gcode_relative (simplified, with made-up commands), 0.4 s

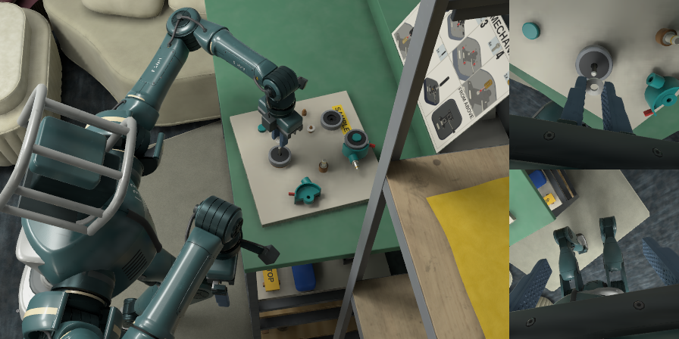R 338 -100 290, 0 0 -100, 0 -100 0, 110. L 397 337 116, -1 0 -100, 71 -70 -1, 20. Base. Camera 470 -532 1337, -9 53 -84, 99 11 -3

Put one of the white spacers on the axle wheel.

T2 G91 G1 X0.3 Y0.5 Z-34.5 A0.0 B0.0 C0.0 S14.8
